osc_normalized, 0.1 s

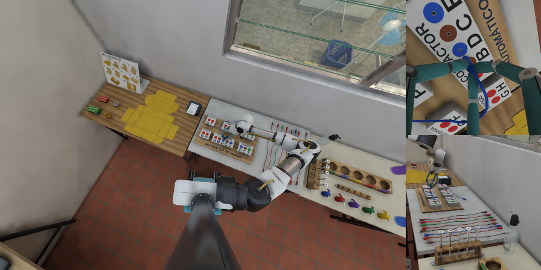R 448 -146 111, -9 39 -92, -19 90 40, 6, tips 0 -15 201, 5 4 200, -7 3 200. Base. Camera 31 -6 1218, 36 3 -93, 8 -100 -1

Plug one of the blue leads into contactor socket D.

[0.000, -0.002, -0.010, 0.000, 0.000, 0.000, 1.00, 0.000, 0.000, 0.000, 0.000, 0.000, 0.000, 0.000, 0.000, 0.000, 0.000, 0.000, 0.000]
